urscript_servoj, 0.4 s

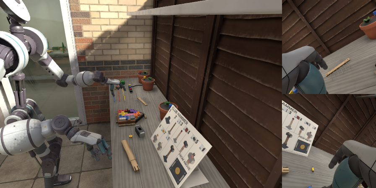R joints -18 46 17 121 -3 -54 58, 517 -600 949, 38 -28 -88, 76 -46 46, 36, tips 22 19 153, 22 96 155, 8 54 93. L joints 21 34 -27 115 -6 -70 50, 662 238 911, 31 9 -95, -93 -19 -33, 67, tips 21 2 153, 21 -118 155, 9 -54 93. Torso joints 561. Base. Camera 570 -1225 1571, 19 89 -42, 98 -20 2
servoj([-0.3130, 0.8099, 0.2900, 2.1046, -0.0604, -0.9355, 1.0119]) # right
rq_move(179) # right
set_thumb([0.022, 0.019, 0.153]) # right
set_index([0.022, 0.096, 0.155]) # right
set_middle([0.008, 0.054, 0.093]) # right
servoj([0.3609, 0.5886, -0.4799, 2.0152, -0.1010, -1.2254, 0.8778]) # left
rq_move(111) # left
set_thumb([0.021, 0.002, 0.153]) # left
set_index([0.021, -0.118, 0.155]) # left
set_middle([0.009, -0.054, 0.093]) # left
set_torso([0.561])
set_base([0.000, 0.000, 0.0000])

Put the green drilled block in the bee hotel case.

servoj([-0.3109, 0.8100, 0.2886, 2.1054, -0.0622, -0.9391, 1.0117]) # right
rq_move(178) # right
servoj([0.1555, 0.6988, -0.3202, 2.0586, -0.2316, -1.0453, 1.0441]) # left
set_middle([0.008, -0.054, 0.093]) # left
set_base([0.000, 0.000, -0.0002])
